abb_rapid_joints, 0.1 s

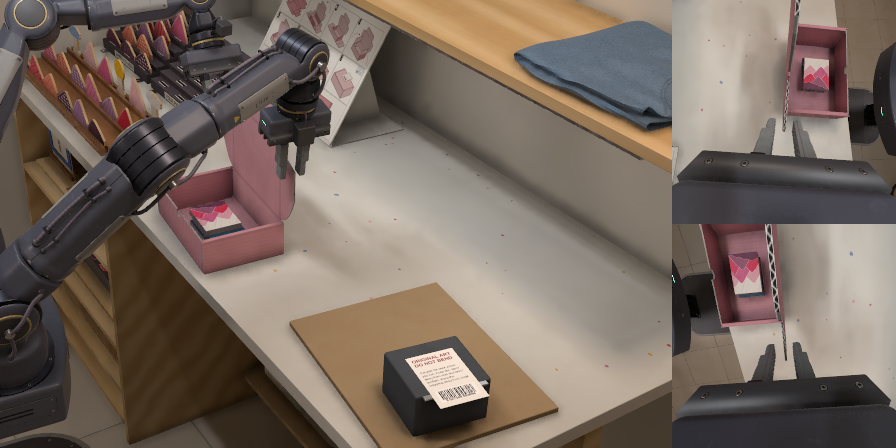R joints 0 42 32 46 -31 100 -69, 574 -152 192, -1 16 -99, 100 0 -1, 25. L joints 12 39 31 55 -9 88 -78, 575 159 169, 0 -50 -86, -100 0 0, 24. Torso joints 356. Base. Camera -94 -1588 1043, 40 76 -52, 89 -46 2
T_ROB_R: MoveAbsJ [0.1,42.1,31.9,46.0,-31.0,100.5,-68.9], vmax, fine, tool0;
T_ROB_R: g_MoveTo 24.7;
T_ROB_L: MoveAbsJ [12.2,39.0,30.7,54.7,-8.8,88.3,-78.0], vmax, fine, tool0;
T_ROB_L: g_MoveTo 24.2;
Set_torso [356.2];
Set_base [0.0,0.0,0.0];

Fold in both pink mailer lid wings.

T_ROB_R: MoveAbsJ [0.0,42.2,31.9,46.0,-31.0,100.5,-68.9], vmax, fine, tool0;
T_ROB_R: g_MoveTo 22.7;
T_ROB_L: MoveAbsJ [12.2,39.0,30.7,54.7,-8.7,88.4,-78.0], vmax, fine, tool0;
T_ROB_L: g_MoveTo 22.2;
Set_base [0.2,-0.2,0.0];
